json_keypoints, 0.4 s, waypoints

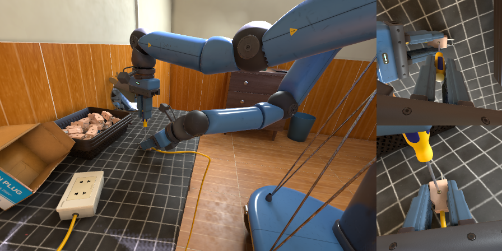R 664 -45 540, 78 -27 -57, -32 -95 1, 25. L 672 -46 652, 0 0 -100, 89 -46 0, 15. Camera 450 513 879, 12 -91 -40, -99 -16 7
{"right": {"points": [571.0, -12.9, 608.4, 671.3, -23.1, 539.5, 656.8, -66.2, 539.8]}, "left": {"points": [671.9, -46.8, 771.5, 688.0, -54.6, 651.6, 656.5, -38.4, 651.5]}}

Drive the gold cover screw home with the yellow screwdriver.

{"right": {"points": [571.5, -12.7, 607.7, 667.7, -34.9, 538.7, 661.2, -54.2, 538.8]}, "left": {"points": [670.8, -46.4, 766.2, 672.6, -56.7, 646.2, 670.2, -36.5, 646.1]}}
